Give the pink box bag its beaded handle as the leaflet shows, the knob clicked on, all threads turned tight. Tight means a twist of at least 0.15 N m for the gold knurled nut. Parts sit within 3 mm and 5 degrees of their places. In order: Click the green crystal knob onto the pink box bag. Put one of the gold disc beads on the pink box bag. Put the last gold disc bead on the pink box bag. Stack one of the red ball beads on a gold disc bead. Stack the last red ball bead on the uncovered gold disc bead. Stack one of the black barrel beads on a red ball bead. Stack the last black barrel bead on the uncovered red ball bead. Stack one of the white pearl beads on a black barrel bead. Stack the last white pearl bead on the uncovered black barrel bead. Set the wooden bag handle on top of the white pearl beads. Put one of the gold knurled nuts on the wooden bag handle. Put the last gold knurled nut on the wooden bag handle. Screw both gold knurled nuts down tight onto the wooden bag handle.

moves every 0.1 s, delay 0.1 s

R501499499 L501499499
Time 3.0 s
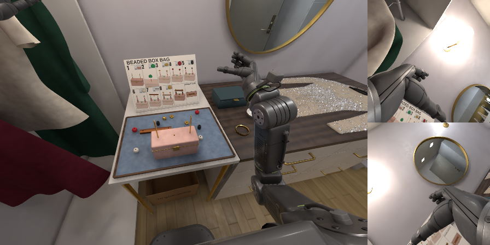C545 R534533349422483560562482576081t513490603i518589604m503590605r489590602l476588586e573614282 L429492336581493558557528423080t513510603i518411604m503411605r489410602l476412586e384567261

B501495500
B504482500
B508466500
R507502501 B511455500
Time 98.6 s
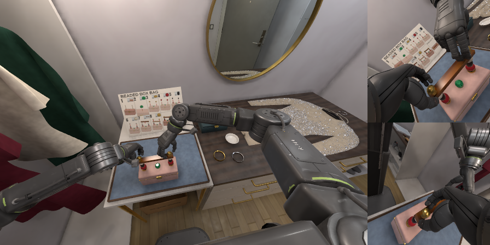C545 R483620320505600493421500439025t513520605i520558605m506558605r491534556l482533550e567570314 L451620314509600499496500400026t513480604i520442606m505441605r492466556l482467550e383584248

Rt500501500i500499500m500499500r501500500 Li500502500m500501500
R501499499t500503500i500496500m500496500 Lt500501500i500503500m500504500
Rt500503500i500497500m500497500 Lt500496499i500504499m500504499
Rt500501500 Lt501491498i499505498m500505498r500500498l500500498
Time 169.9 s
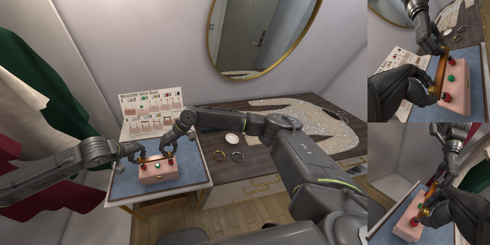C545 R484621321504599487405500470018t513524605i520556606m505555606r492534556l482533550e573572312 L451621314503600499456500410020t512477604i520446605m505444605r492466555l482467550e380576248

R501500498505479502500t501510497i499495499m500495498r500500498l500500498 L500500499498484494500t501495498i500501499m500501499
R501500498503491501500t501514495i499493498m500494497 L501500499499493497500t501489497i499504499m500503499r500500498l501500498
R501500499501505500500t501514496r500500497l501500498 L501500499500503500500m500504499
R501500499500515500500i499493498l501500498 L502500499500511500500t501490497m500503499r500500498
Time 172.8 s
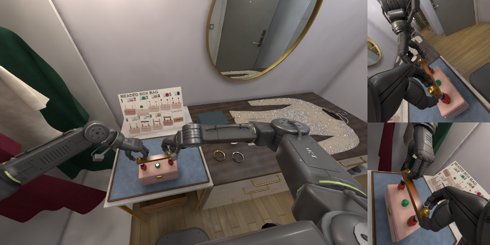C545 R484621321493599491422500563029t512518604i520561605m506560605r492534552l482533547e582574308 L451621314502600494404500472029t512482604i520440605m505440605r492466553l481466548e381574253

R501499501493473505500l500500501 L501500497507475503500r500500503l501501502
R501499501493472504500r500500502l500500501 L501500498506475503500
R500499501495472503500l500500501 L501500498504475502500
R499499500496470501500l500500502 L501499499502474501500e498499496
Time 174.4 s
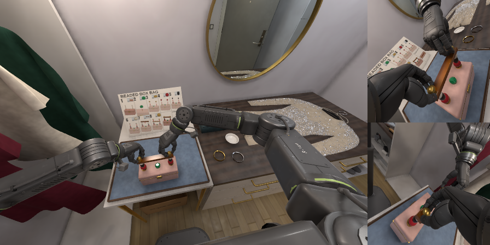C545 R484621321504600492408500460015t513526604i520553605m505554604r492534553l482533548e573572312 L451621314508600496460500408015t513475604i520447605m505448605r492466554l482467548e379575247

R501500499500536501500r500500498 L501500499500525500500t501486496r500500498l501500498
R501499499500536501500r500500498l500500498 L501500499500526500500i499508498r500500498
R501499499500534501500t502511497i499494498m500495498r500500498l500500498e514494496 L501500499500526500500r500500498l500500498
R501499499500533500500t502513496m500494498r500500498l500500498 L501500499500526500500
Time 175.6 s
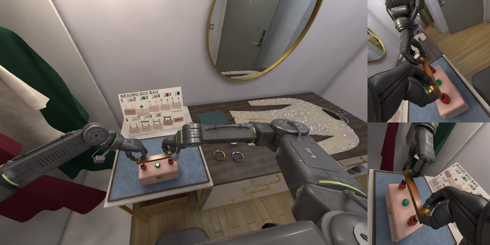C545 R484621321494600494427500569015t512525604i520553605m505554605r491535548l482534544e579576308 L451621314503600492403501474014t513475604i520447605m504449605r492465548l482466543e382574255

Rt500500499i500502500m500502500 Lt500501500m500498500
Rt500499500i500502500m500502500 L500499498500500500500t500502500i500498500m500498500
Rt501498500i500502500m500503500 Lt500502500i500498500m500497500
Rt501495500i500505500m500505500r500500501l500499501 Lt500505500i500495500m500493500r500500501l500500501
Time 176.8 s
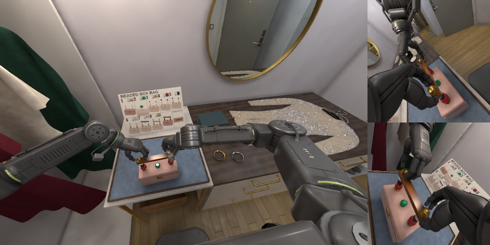C545 R484621321493600494430500572029t512518604i520561605m505560605r491534555l482533550e579577308 L451621314502600491403500478030t513482604i520439605m506439605r492466555l482467549e382574256

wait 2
R501500499499493501500 L501500499502495501500
R501500500497486503500 L502500498504489501500
R501500500494478504500 L502499498507483502500
R501499501493474505500 L501499497508479503500
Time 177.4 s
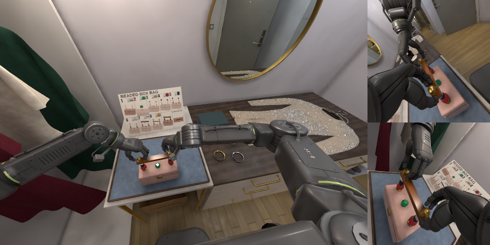C545 R484621321493599491424500565030t512518604i520561605m505560605r491534555l482533550e581575308 L451621314502600494404500470030t513482604i520439605m506439605r492466555l482467550e381573253

R501498501493471505500 L501498498507477503500
R500498502494471504500 L501499498506476503500
R500499501495470503500 L501499498504476502500
R499499500497468501500 L501500499502475501500
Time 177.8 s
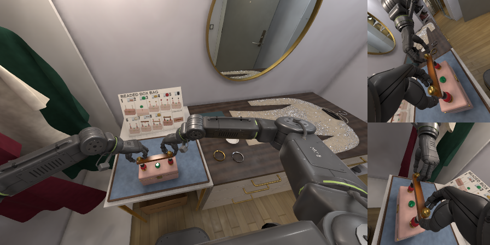C545 R484621322493598480407501536030t512518604i520561605m505560605r491534555l482533550e582572309 L451621314498600502416500446030t513482604i520439605m506439605r492466555l482467550e379572249

R499499499499465501500 L501499499500474499500
R499499498502462500500t500502500i500498500m500498500e478501508 L500499500498472498500t500498500i500503500m500503500
R499499497506459501500t500504500i500495500m500496500 L500499499497471495500t500496500i500505500m500505500
R499499497509457502500t500504500m500496500 L500500499496472494500i500505500m500505500
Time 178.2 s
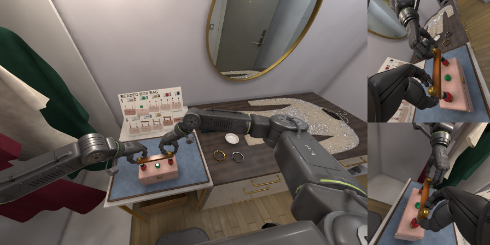C545 R484621322501598479400500495028t512519604i520560605m505559605r491534555l482533550e575573311 L451621314499600501437500423028t513481604i520441605m506441605r492466555l482467550e379574248

R500499497510461503500t500504500i500495500m500496500 L500500499496475493500t500496500i500505500m500505500
R500500497509468503500t500503500i500496500m500496500 L500500500496480493500t500497500i500504500
R501500498506480503500t500499500i501500500m500501500 L500500500497487495500t500497500
R501500498503492501500t501505499i500498499m500499499 L501500499499495498500t500498500
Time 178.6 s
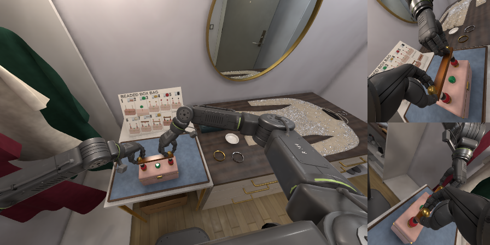C545 R484621321505599491412500453019t512523604i520554605m505554605r491534555l482533550e570574312 L451621314507600497461500408018t512477604i520446606m506446605r492466555l482467550e379576247

R501500499501506500500t501511497i499495498m500496498r500500498l501500498 L501500499500503500500t501492498i500504499m500504498r500500499l500500499
R501500499501517500500t502516495i499492498m500492498e512496498 L501500499500510500500t502486496i499507498m499507497r500500497l500500498
R501500499501527500500r500500498 L501500499500516500500t502485495i499507497m499507497l501500498
R501500499500533501500r500500498l501500498 L501500499500520500500t501484495i499508497m500507497l501500498
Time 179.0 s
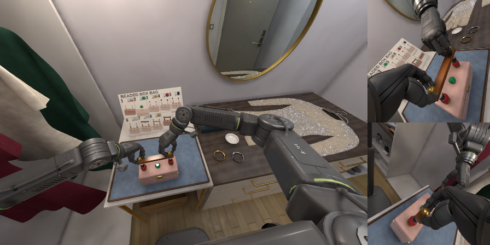C545 R484621321504600492408500460015t512525604i520553605m505553604r491534553l482533548e573573312 L451621314508600496458500409015t513476604i520448605m505448604r492466553l482467548e379576247

R501500499500536501500t502514496i499493498r500500498 L501500499500523500500m500507498r500500498l501500498
R501499499500537501500r500500498l500500498 L501499499500524500500i499508498r499500498l500500498
R501499499500536500500t503512497i499495499m499496499r500500498l500500498 L501499499500525500500r499500498l500500498
R501499499500535500500t503510498i499496499m499497499r500500498 L501499499500525500500
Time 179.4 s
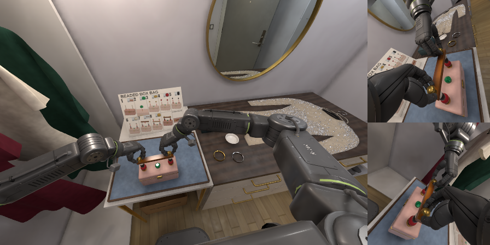C545 R484621322500600492400500501014t511526604i521552605m506552605r492534551l482533546e579571310 L451621314507600494435500424014t513475604i520448605m505448605r492466551l483467546e379574248

R501500498500534500500t504509498r500500498l500501498 L501500499500526500500t501488496i499506498m500505498r500499498l500499498
R502500498500534500500r500501498 L501500499500526500500t500491498i499504499m500504499e504498512
R501500498500535501500t504508498m500497499 L501499499500527500500t500492498m500503499r500499498
R501500499500535501500r500501499l500501499e496511498 L501499499500526500500l500499499
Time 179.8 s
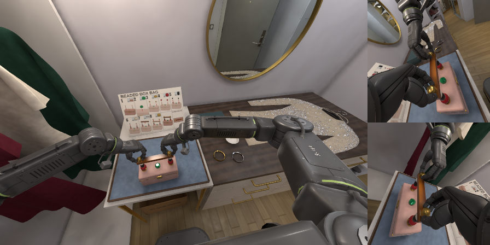C545 R484621321497600492408500540015t511526604i521553605m505553605r492534549l482534544e581573309 L451621314505600492415500447015t513476604i520448605m505449605r492466548l482466544e380573251

R501499499500532501500t504509497i498495498m500496498r500501499 L501499499500524500500t499493498i499504499m501502499r500499499
R501499499500527500500t503507498i499496499m500497499 L501499499500519500500t499495499i499503499
R501499499500518500500t501502500i500498500m500499500 L501499499500512500500t500498500i500501500m500501500
R501498499t500499500i501500500m500501500r500499501l500499501 L501498499500506500500t500501500i500499500m499500500r500501501l500501501
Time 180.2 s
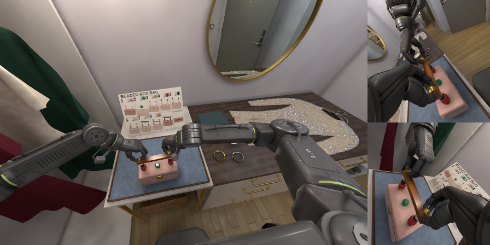C545 R484621321494600494428500570015t511525604i520553605m505553605r492535548l482535543e579577308 L451621314503600491404500471015t513476604i520448605m505448605r492465547l482465543e382574255

Rt500499500i500501500m500501500 Li500498500m499498500
Rt500498500i500502500m500502500 Lt500502500i500498500m500497500
Rt500498500i499502500m500503500 Lt500502500i500497500m500497500
Rt501495500i500506500m500505500r500500501 Lt500505500i500493500m500493500r500500501
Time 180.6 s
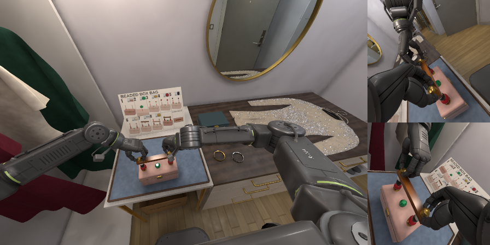C545 R484621321494600494432500573020t511523604i521555606m505555605r492534549l482534544e579577308 L451621314503600491403500475020t513478604i520445605m504446605r492466548l482466544e382574255

Ri499505500m500505500r500500502l500500502 Li500494500r500501502l500500502
Rr500501504l500500503 Lt499503500m501496500r500500505l501500503
R501500499500499500500r500500503 L501500499501499501500m501498500r500500504
R500500499498493502500t501499500r500500503 L501499498503495501500r500500503l500500501
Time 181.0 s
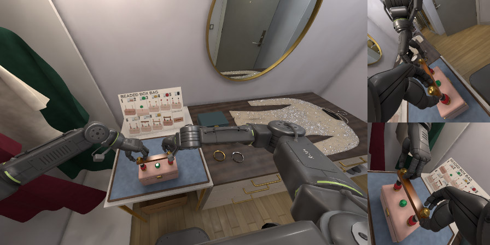C545 R484621321494600494432500573029t512519604i520560606m505560605r492534552l481534546e579577308 L451621314503600491403500474030t513482604i520439606m505440605r492466552l482467546e382574255

R500500500497486503500l500500501 L500499498505489502500r500500502l500500501
R501500500495479504500r500500503l501499503 L500499497507482502500r500500502l500500501
R502500501494474505500 L501499497507478503500
R501499501493472505500 L501499497507476503500l500500501
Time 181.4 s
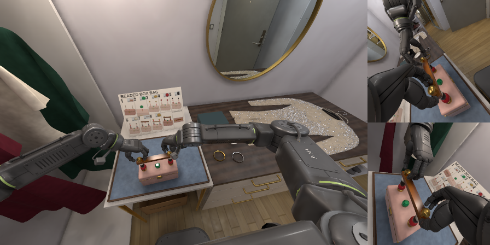C545 R484621321492599489420501560030t513518604i520560606m505561605r492534555l482533549e582575308 L451621314501600497408500461031t513483604i520439606m505439605r492466555l482467548e380573251

R501498501494471504500 L501499498506475503500l500500501
R500498501495470503500 L501499499505474503500l500500501
R499499500497469502500 L501499499503473502500l500500501
R499499499500467501500 L501499499500470500500
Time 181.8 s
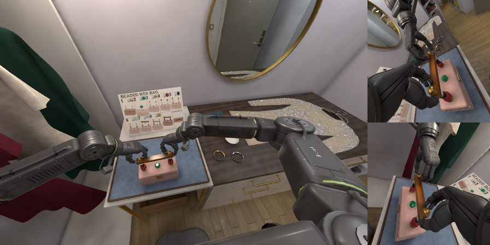C545 R484621322494598479404500529030t513518604i520561606m505561605r492534556l482533550e581572309 L451621314497600504423500436031t513483604i520439606m505439605r492466555l482467549e379573248

R499499498502464500500t500501500i500499500m500499500 L501499499498468498500t500498500i500502500m500502500l501501501
R500499497506461500500t500504499i500496499m500498499 L500500500497467495500t500494499i499503499
R499499497509460501500t500501500i500499500m500499500e477500508 L500500500496467492500t500498500i500501500
R500500497510463502500t500504500i500497500m500498500r500500499 L499500500496471491500
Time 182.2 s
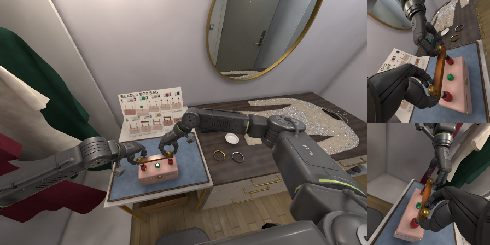C545 R483621322502598482401500487026t513520604i520558605m505559605r492534556l482533550e574573311 L451621314499600500452500412026t513479604i520441605m505441605r492466555l482467550e380576248

R500500498509470503500t500499501i500499500m500499501r500499500 L499500499497476492500t500499500i500502500m500502500
R501500498506481502500t500503501i500495500m500496501 L500500499498485495500t500496500i500505500m500504500
Rt500503500i500495500m500495500 Li500505500m500504500
Rt500505500i500495500m500494500 L501499499t500496500i500505500m500504500
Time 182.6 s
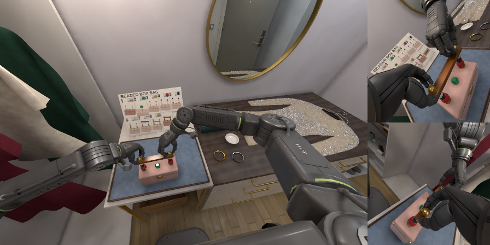C545 R483621322504600492410500456022t513522605i520555605m505557606r492533556l482533550e571573312 L451621314508600498477500403021t513477604i520444605m505444605r492466555l482467550e380578247

Rt500505500i500495500m500494500 Lt500497500i500505500m500504500
R501499499500500500500t500501500i500499500m500499500 Lt500501500m500504500
Rt501510497i499494498m500495497r500501499l500500499 Lt500502500i500500499m500505500
Rt502519493i498490496m500491495r500500497l500500498 Lt501494499i499504499m500502499
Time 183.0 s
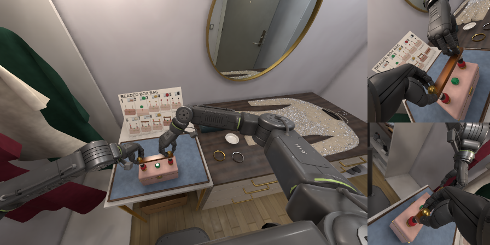C545 R483621321504600492411500455016t513524605i520553606m505553606r492533555l482533550e571573312 L451621314509600498477500403017t512478605i520447606m505448606r492466555l482467550e380578247

Rt502525490i498487495m500488494 Lt501483495i498509497m500506497r500500498l500500498
Rr500500497l501500498 Lt502476492i498513496m499509495
Rt502524490i497486495m499487495l501501498 Lt502482494i499510497m500507497r500500497
R501499499r500500498 Li498511497m500507497l501500498
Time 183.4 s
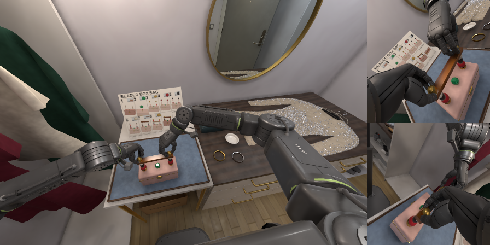C545 R483621321504600492411500455013t513526604i520551605m504552605r492534552l483533547e571573312 L451621314508600498477500403014t512475604i521448605m505449605r492466553l482467548e380578247

Rr500500498l500500498 L501499499r500500498
L501500499i498511496r500500498l501500498
R501500500r500500498l500500498
Lr500500498l500500498
R501500500500502500500 L501500499500502500500
R501500500500510500500r499501499l500501499 L501500499500510500500r500500498
R501500500500519500500 L501500499500519500500
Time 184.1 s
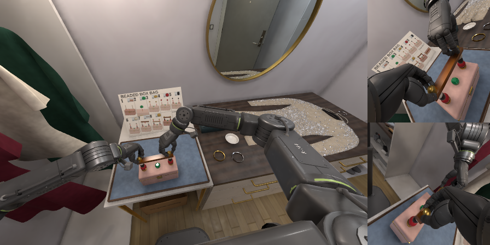C545 R483621322503600492410500456013t512526604i519551605m504552605r492534549l482533544e571574312 L451621314509600498476500403013t512475604i520448605m505449605r492467549l483467545e380578247

R501500499500526500500 L501500499500526500500e495488499
R501500499500529500500r500501499l500501499 L501500500500529500500t501482494r499499499l500499499
R501500500500529500500e514493497 L500500500500529500500t501480493i498512496m499507497
R501500500500529500500 L500500500500529500500t501477491i497513495m499508496
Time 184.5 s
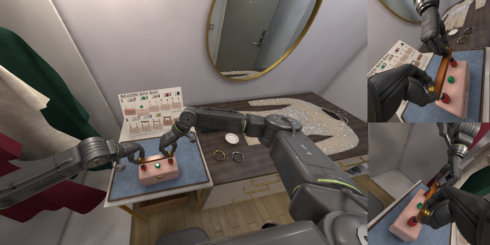C545 R483621322501600491401500484013t511526604i519551605m504552605r491535548l482535543e577572311 L451621314507600495449500414013t513475604i520448605m505450604r492466548l482467544e378574247

R501500500500529500500 L500500500501529500500t501475490i497514495m499509496r500499499l500499499
R501500499500530500500 L500500500500529500500i497515494m500509496
R501501499500530500500 L500500500500530500500r500499499
R501501499500530500500 L500500500500530500500i498516494r500499500l500499500
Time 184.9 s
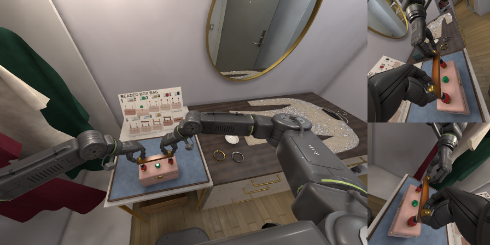C545 R483621322498600492402499518013t511526604i519551605m504552605r492535547l482535543e581571310 L451621314506600493423500436013t514474604i520447606m505450604r492465547l482466543e379573250

R501501500500529500500 L501500499500530500500
R501501500500529500500 L501501499500529500500
R501501500499530500500t507524490m501487494r500501499 L501501499500529500500
R501501500499529500500 L501501500500528500500
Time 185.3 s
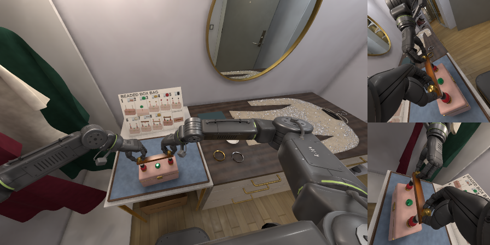C545 R483621322495600493413499550012t509527604i520551605m504552605r492535547l482535543e581575309 L451621314503600492406501466013t514474604i521447606m505450604r492465547l482465543e382574255

R501500500499521500500 L500500500500520500500
R501500500500510499500t506518493i498490496m500490495 Lt499482494i498512496m500506498
R502500500500501499500t503507499i499497499m499497499 L500500499500501501500t499494498i499504499m500502499
R501500500500495499500t501500500i500501500m499501500 L500500498500496501500t499500500i500499500m500499500
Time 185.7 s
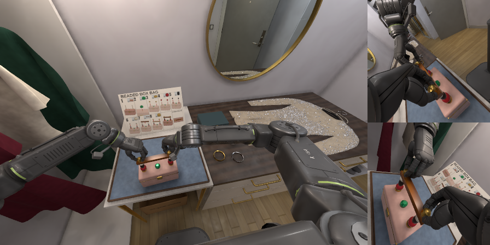C545 R483621322493600494427499568013t509526604i520551605m506552605r492536547l482535543e579577308 L451621314502600492401501487013t515474604i521447606m505450605r492465547l482465543e384575257

Rt500499500m499502500 L500500498500495501500t499501500m500498500
R501499500t500499500i500501500m500503500 L500499499t499502500i500499500m500498500
R501495499t500499499i500502499m500503500 L501495500t500502500i500498500m500498500
R501491499t500496500i500506500m500506500r500499501l500500501 L501491500t500505500i499494500m500494500r500500501l500501501
